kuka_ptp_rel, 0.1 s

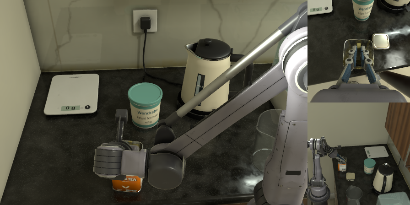R joints -35 6 141 -45 90 -89, 354 42 99, 40 -58 -71, -83 -56 0, 9. Camera -45 426 714, 49 -60 -63, -77 -64 1

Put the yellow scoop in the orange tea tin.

PTP_REL {A1 0.00, A2 0.06, A3 0.06, A4 -0.01, A5 0.03, A6 -0.02}
GRIP(19.4)
